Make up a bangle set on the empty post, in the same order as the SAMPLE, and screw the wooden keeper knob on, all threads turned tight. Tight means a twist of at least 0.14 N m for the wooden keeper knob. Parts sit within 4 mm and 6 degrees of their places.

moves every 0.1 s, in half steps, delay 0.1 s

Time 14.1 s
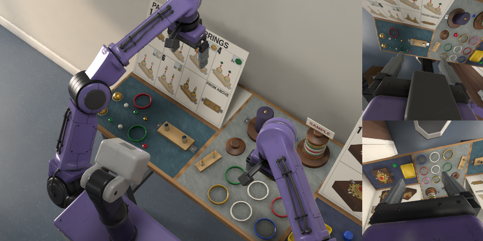C556 R538782388500600500423500564094e554757311 L489770486500600500577500436094e427744438

hold
B505500499
B517500496
B534500493
B549500489
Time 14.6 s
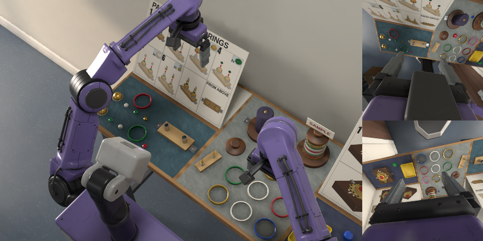C556 R540782389501600501424500565094e556757313 L492769487501600500576500435094e429744440

B557499487
B558499486
B551499489
B538500493
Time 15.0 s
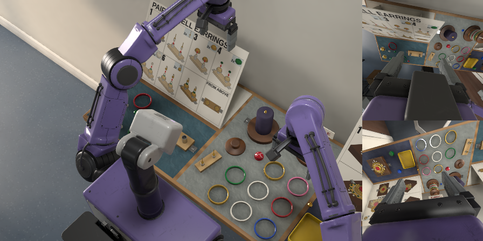C556 R557783404500600500426500567094e568757325 L513771504500600500574500433094e446744455

B520500496
hold
hold
hold
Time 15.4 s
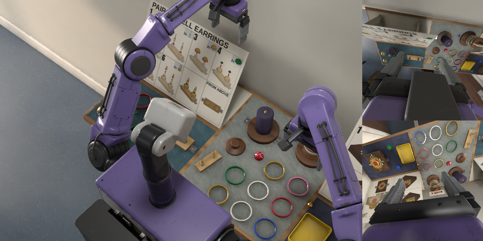C556 R562782408500600500427500568094e575757331 L519770508500600500573500432094e454744463

hold
hold
hold
hold
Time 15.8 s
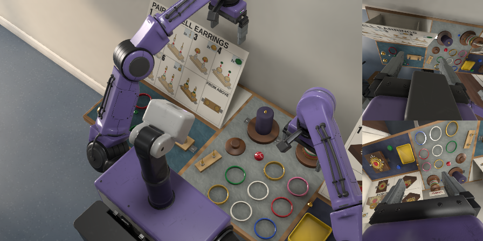C556 R562782408500600500427500568094e574757330 L518770508500600500573500432094e454744463

hold
hold
hold
R474520506494486506486
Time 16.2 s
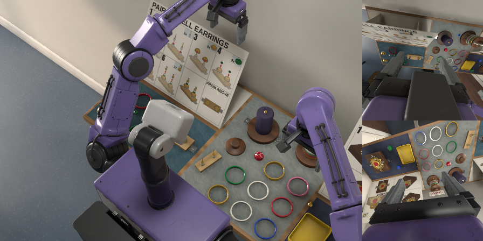C556 R562782408500600500427500568094e574757330 L518770508500600500573500432094e454744463

R444542508486470512500
R414570512476454516500
R402588514472446518500e514508570
R398598514468442518500e516512586
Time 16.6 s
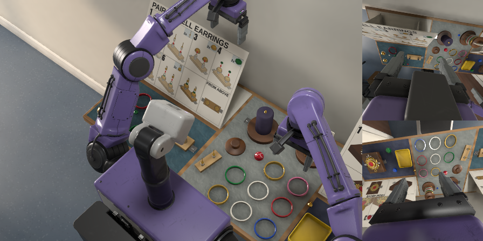C556 R553789409495600492417501556080e575757334 L518770508500600500573500432094e454744463

R400604514466440516500e514516600
R402604512464440514500e506516614
R404606512464440512500e496520626
R406606512464440508500e484524636
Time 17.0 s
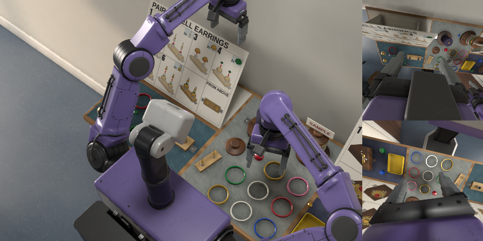C556 R538805411493595471403501526080e577759349 L518770508500600500573500432094e454744463

R408608512462440504500e472530644
R410608512462440502500e458538652
R414610512462440498500e442546654
R418612514464440496500e428554650
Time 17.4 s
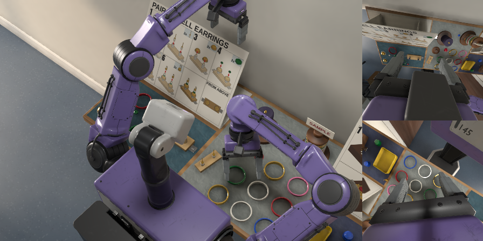C556 R523822413504587451400501493080e573763371 L518770508500600500573500432094e454744463

R424612514466440492500e414560642
R434604514470446492500e412562622
R450592510474452490500e418558598
R468568508482466492500
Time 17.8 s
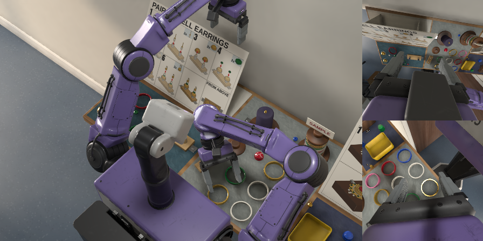C556 R511839415525576439407500462080e561771394 L518770508500600500573500432094e454744463

R484546504490478494500
R494524502
hold
R500504500500498500500
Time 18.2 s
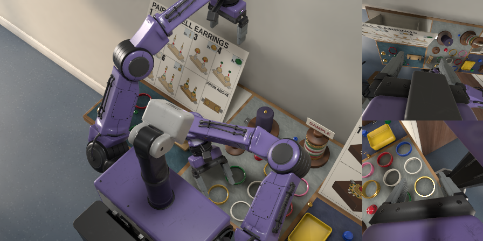C556 R509847416535571438413500451080e552777403 L518770508500600500573500432094e454744463

hold
hold
hold
R502524500
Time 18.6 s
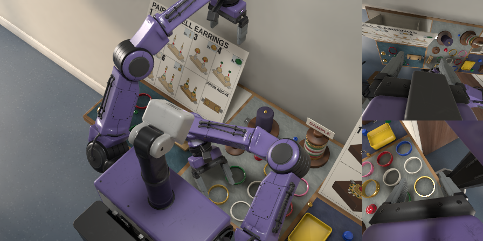C556 R508847416535570438413500450080e552778403 L518770508500600500573500432094e454744463

R504544500
R502558500e510550512
R502554502
R500542500
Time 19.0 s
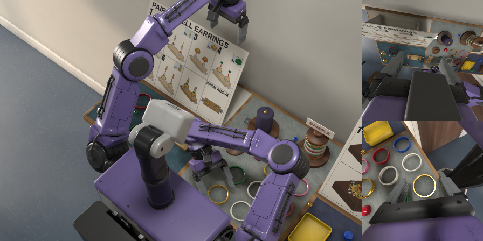C556 R509852416535570438413500450080e552781404 L518770508500600500573500432094e454744463

R500530500
hold
hold
hold
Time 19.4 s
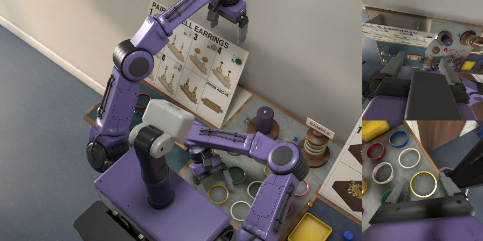C556 R509858416535570438413500450080e553787406 L518770508500600500573500432094e454744463

R500500500500500500482
hold
R500500500
hold
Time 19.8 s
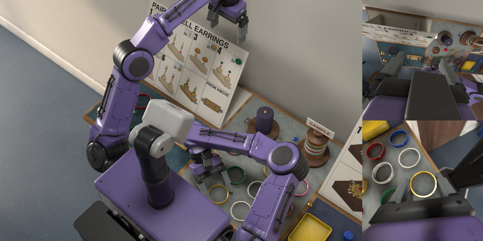C556 R509858416535570438413500450068e553787406 L518770508500600500573500432094e454744463

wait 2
R502466502500494500500
R508434508500488500500e492448488
R524406530502468500500e484426484
R542400556500450500500e474420482
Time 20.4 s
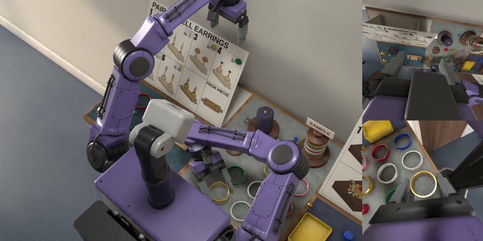C556 R510852417537571440415500447068e552784405 L518770508500600500573500432094e454744463

R562408582500436500500e464418482
R572418600500430498500e464426482
R580430612500428498500e474442482
R582436616500426498500e490464484
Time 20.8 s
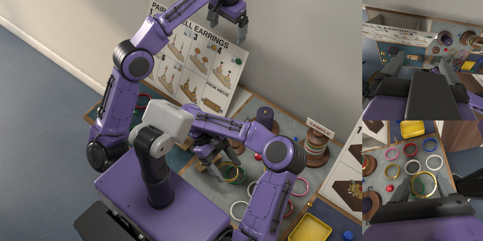C556 R517840427552571453433500426068e548771402 L518770508500600500573500432094e454744463

R584444620500426498500e508486486
R582448622500426498500e524504488
R582452624502426498500e540520490
R582458626502426500500e550534492
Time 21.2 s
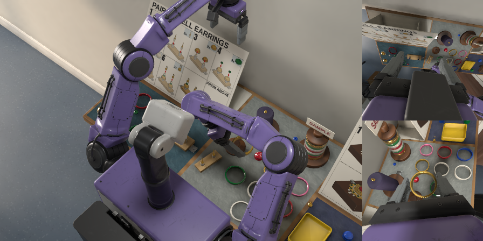C556 R531829448567571480472499404068e548767400 L518770508500600500573500432094e454745463

R582464628502426500500e558548492
R580472628502428500500e562566494
R572484614502434498500e560582498
R560500594502444498500e554586498
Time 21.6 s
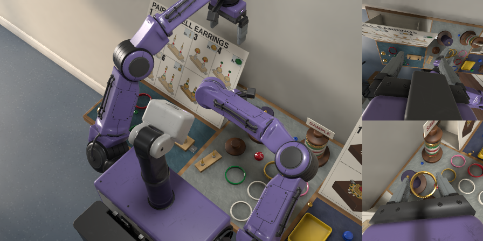C556 R542824466570571504506499400068e556773399 L518770508500600500573500432094e454744463

R542512564502460498500e542578498
R524518538502474498500
R510514518502486500500
hold
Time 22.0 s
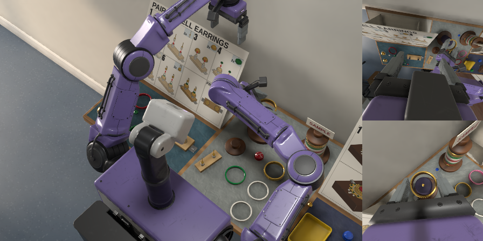C556 R551824479567571522532499405068e563785399 L518770508500600500573500432094e454744463

hold
hold
hold
R500514500
R500526502
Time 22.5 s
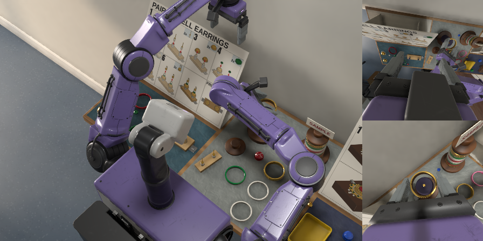C556 R551825479566571524534500406068e564787398 L518770508500600500573500432094e454744463

R500536502
R498540502
R498552500e504528502
R498566500e504540504
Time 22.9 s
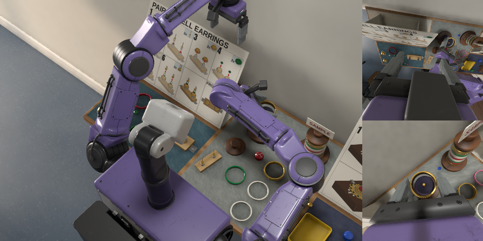C556 R551830480566571524534500406068e564789399 L518770508500600500573500432094e454744463

R500584500e504548504
R500596500e502554506
R500594500e500550506
R500582500e500546504
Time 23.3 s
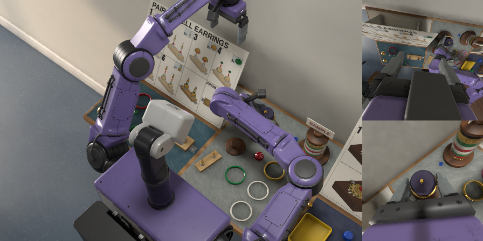C556 R551842480566571524534500406068e564796400 L518770508500600500573500432094e454745463

R500560498
R500540498500498500513
R500522500
hold
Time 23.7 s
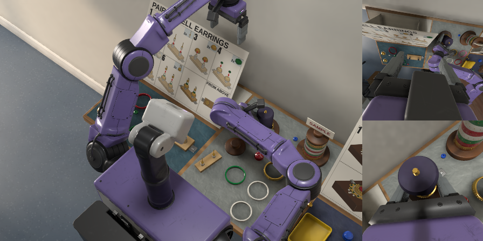C556 R551853480566571524534500406074e564802400 L518770508500600500573500432094e453744463

hold
hold
hold
R498464498
R500424498e502464498
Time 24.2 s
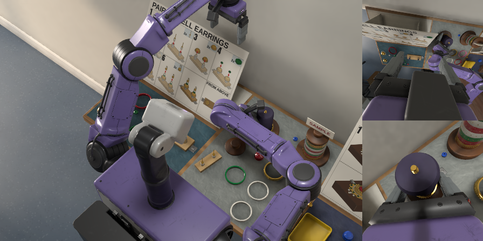C556 R551854480566571524534500406081e564803400 L518770508500600500573500432094e453744463

R500382500502502500500e500440496
R500362498500504500500e496428494
R502352490500510500500e490412492
R502352474500516500500e486402488
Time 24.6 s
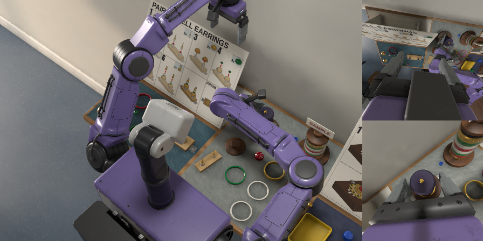C556 R551837479566571524533500406081e565795399 L518770508500600500573500432094e454744463

R506366444500520500500e494392470
R508390412500524500500e506392450
R514430380500524498500
R516472360498526500500
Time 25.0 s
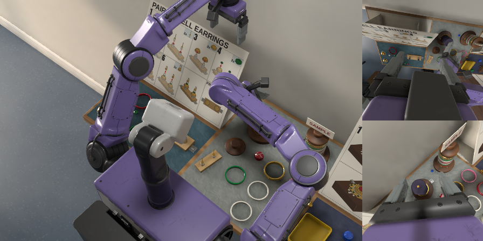C556 R551816471568571517524501403081e564779395 L518770508500600500573500432094e454744463

R518510350498526500500
R518536348498526500500e532446416
R518554352498526500500e530464422
R516568354498526500500e530478430
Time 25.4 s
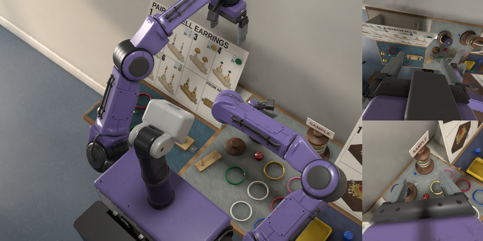C556 R554816451570570510513501401081e569766382 L518770508500600500573500432094e454744463

R516576358498528502500e526484436
R516582360496526502500e524492444
R514588366498526502500e524500452
R514592372498526500500e524510462
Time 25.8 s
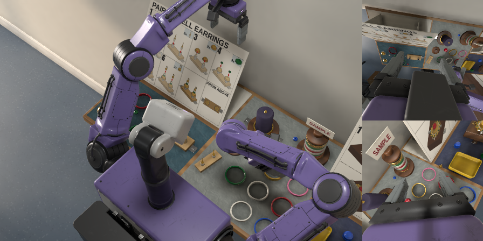C556 R557828426571571499498501400081e574763371 L518770508500600500573500432094e454744463

R510592388498524500500e522518476
R508584408498522500500e518524490
R504568438e516522498
R502548464498510502500
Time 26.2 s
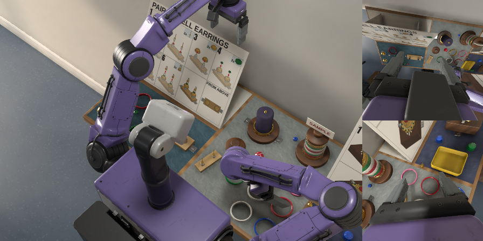C556 R559842409570570490486501401081e577766366 L518770508500600500573500432094e454744463

R500526484
R500512494
hold
R500502498
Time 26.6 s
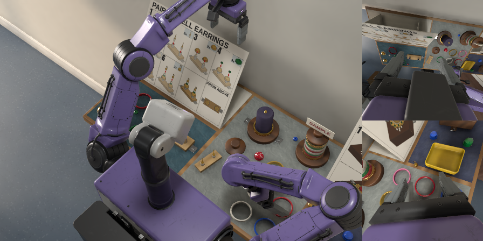C556 R559846406570571488483500402081e578768367 L518770508500600500573500432094e454744463

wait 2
R500524500
R502546502
R502560502
R500556502e506538530
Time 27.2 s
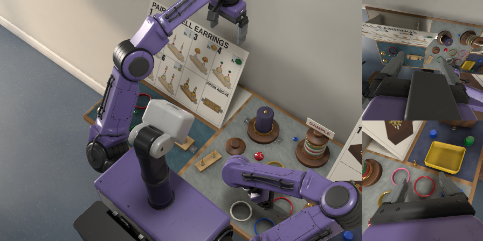C556 R559848406569571488482500402081e579769368 L518770508500600500573500432094e454744463

R500542500e506532520
R500528500e502524514
Re502516506
R500506500
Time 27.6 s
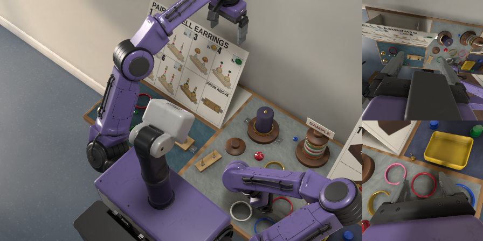C556 R559857406569571487482500402081e580775372 L518770508500600500573500432094e454744463

R500502500500500500500
R500500500500500500482
hold
hold
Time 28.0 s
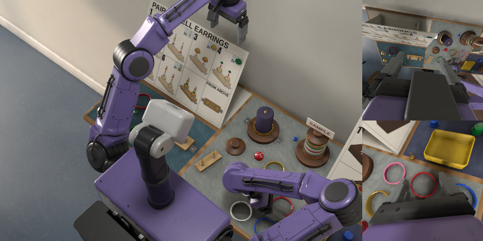C556 R559858406569571487482500402077e580776372 L518770508500600500573500432094e454744463

hold
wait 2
R498466502500498500500 L470516490498494502486
R498432510500496500500 L442536478496486504500
R494404538500488500500e486448474 L410562466494478504500
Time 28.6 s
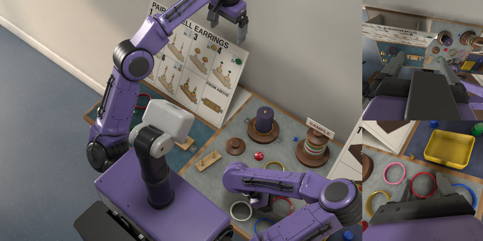C556 R559857406569571487482500402067e580775372 L518770508500600500573500432081e453744463

R490398570500482498500e482460490 L392578460494474504500
R488408600500476498500 L386590458492474504500
R488420622500474498500 L388596460490472506500e372492492
R488432632500474500500 L390600460490472506500e358528538
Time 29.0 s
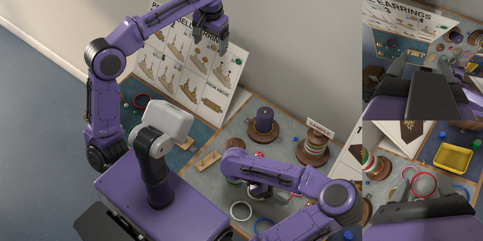C556 R558844412570571492489500401067e577768369 L505779503498600497580500441080e434737459

R486438638502472500500 L390600458490472506500e344570580
R484446640502472500500 L390600458490474506500e340608602
R484450644502472498500 L390598460490472506500e352636600
R484456646502472500500 L392600460490472506500e366656586
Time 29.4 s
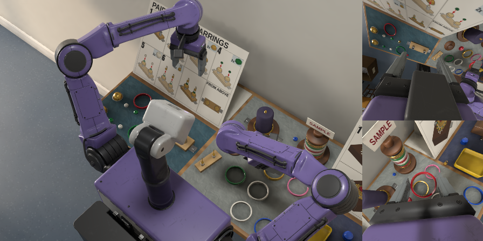C556 R556833433571571502503500400067e574769377 L488795496496600492589500454080e410745467

R484460646502472500500 L394600460490472504500e378678570
R484464646502470500500 L394602458490472504500e390702554
R484472644502472500500 L394602460490472504500e404722532
R486486630502474498500 L394604460490472506500e426740512
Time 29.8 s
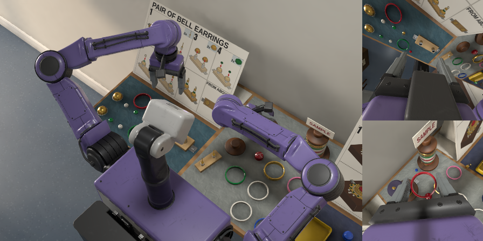C556 R553826456569571512517499402067e569776388 L470811490496599486595499467080e389771480

R488500610502478498500 L398606462490472504500e438738478
R492512576502484498500 L404608462490472504500e446710444
R496518544502488500500 L406610464490470504500e436660406
R498514518 L414602470492472504500e436610390
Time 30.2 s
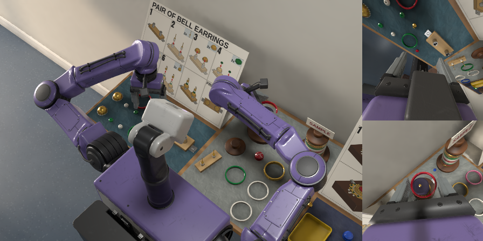C556 R551823477567571521531499405067e564785398 L452830482498598479599499483080e378809479

L426592474492476504500e444572392
L448570484494482504500e464542420
L470550492e476524448
L486526498e490510476
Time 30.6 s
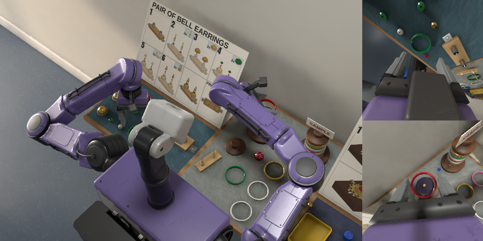C556 R550825479567571524534500406067e564788399 L440845478501597475600499497080e369825462

L494512500
hold
hold
R500500500
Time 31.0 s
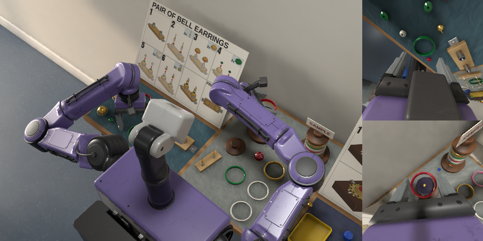C556 R551825480566571524534500406067e564788399 L439848478500597474600500499080e368827459

hold
R500508500 L502512500
R500520498 L504534500500498500500e500518488
R500534498 L504552500e502526482
R502542498 L504558500e500526478
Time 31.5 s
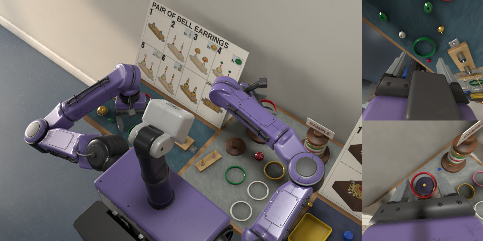C556 R551827479567571524534500406067e564788399 L439851478500597474600500500080e368827459

R500556500 L502548500e500520480
R500576500 L500536500e498512484
R500590500 L500522498
R500596500
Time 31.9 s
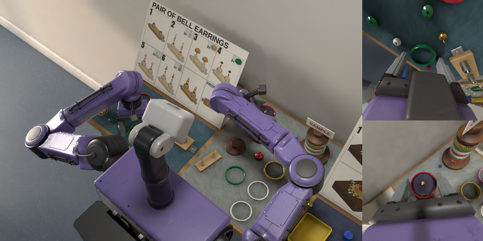C556 R551836479567571524534500406067e564792399 L439858478500597474600500500080e368831456

R500584500e502546502
R500562500 L500500500
R500538500
hold
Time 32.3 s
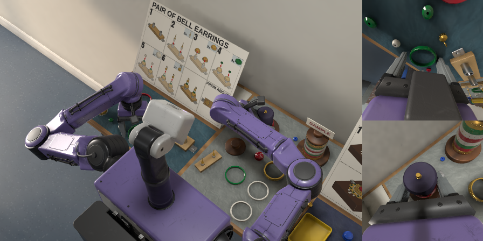C556 R551849480567571524534500406067e564800400 L439859478500597474600500500080e368831455

hold
hold
R500500498500500500513 L500500500500500500482
hold
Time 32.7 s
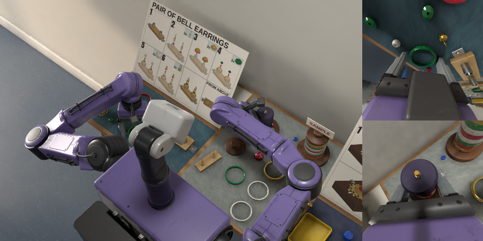C556 R551850480567571524534500406071e564801400 L439859478500597474600500500078e368831455

hold
R500500500
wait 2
R500464500
R500426500500502500500e500460496
R500386496500506502500e496440498
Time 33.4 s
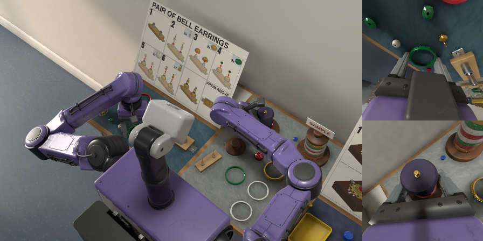C556 R551850480567571524534500406080e564801400 L439859478500597474600500500067e368831455

R498372490498514506500e490426496
R492378468498526510500e484410494
R484396444496536516500e482398486 L500494500
R474428416496544518500e486394474 L502464500
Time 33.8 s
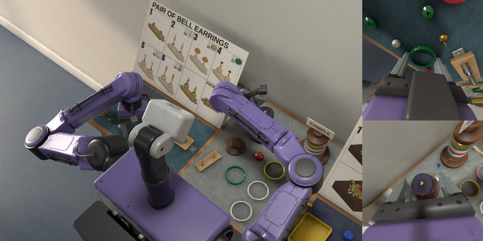C556 R551832478566572520528500404080e564790399 L439859478500597474600500500067e368831455

R470454394496548520500e492398462 L506428500
R466484380498548520500e500408452 L528398498
R464502374498550522500e506422448 L556386498
R462518372500550522500e510436446 L590392496
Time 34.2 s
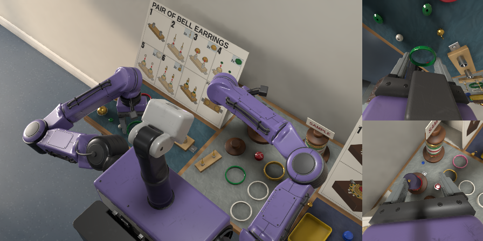C556 R546822464561579504505501400080e562774394 L440851478500597474600500500067e367825459

R462526374500550522500e514448446 L614406498
R462534376502550522500e518460446 L630426498
R462538378502550520500e524472446 L638438498
R462542380504550520500 L644450498e612360576
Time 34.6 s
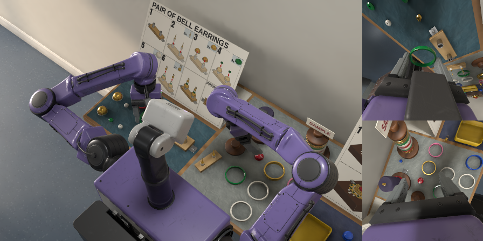C556 R540825444551585490479501402080e565765385 L455835478499597474600501500067e377806478

R462546382506550520500 L648458498e624374562
R462550384506550520500 L652466498e634392550
R462554386508550520500 L654470498e640408538
R462558388510550520500 L654474498e644422526
